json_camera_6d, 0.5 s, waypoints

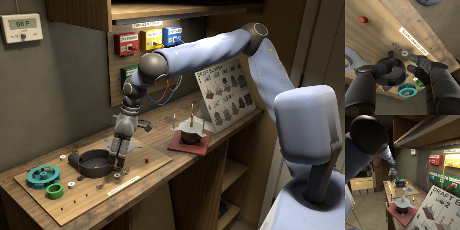R -187 151 1012, -27 90 35, -5 35 -94, 26, tips 0 -25 177, 15 24 178, -15 23 178. Base. Camera 654, 4 -91 -42
{"arm": {"position": [-0.187, 0.151, 1.012], "rotation": [0.963, 0.267, 0.045, -0.051, 0.345, -0.937], "gripper": 0.026, "thumb": [0.000, -0.025, 0.177], "index": [0.015, 0.024, 0.178], "middle": [-0.015, 0.023, 0.178]}, "base": [0.000, 0.000, 0.000]}

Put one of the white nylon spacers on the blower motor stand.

{"arm": {"position": [-0.195, 0.161, 1.006], "rotation": [0.959, 0.284, 0.020, -0.078, 0.331, -0.941], "gripper": 0.027, "thumb": [0.000, -0.025, 0.177], "index": [0.015, 0.024, 0.178], "middle": [-0.015, 0.024, 0.178]}, "base": [0.000, 0.000, -0.001]}
